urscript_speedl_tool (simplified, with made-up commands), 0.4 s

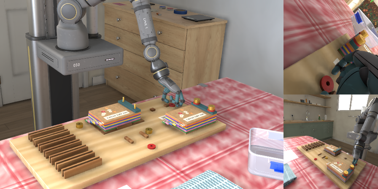R 144 576 1254, 0 100 1, 75 1 -66, 22, tips 13 15 91, 14 64 92, 5 37 63. Base. Camera 600, 2 39 92, 100 -4 0

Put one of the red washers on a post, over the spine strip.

speedl(in_tool([0.001, 0.001, 0.003, 0.00, 0.00, 0.00]), a=5)
rq_move(202)
set_thumb([0.002, 0.011, 0.000])
set_index([0.002, -0.012, -0.001])
set_middle([0.000, 0.000, 0.000])
set_base([0.000, 0.000, 0.000])
